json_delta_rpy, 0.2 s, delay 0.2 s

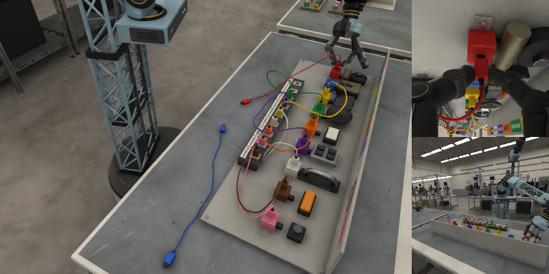R 874 80 85, -8 -51 -85, 97 -23 5, 12, tips 0 -18 174, 30 107 171, 0 18 177, -30 106 172. Base. Camera 528 -1200 773, -13 71 -69, 98 18 0

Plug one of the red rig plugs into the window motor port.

{"arm": {"position": {"x": 0.5, "y": -0.1, "z": -4.2}, "grip": 0.00}}
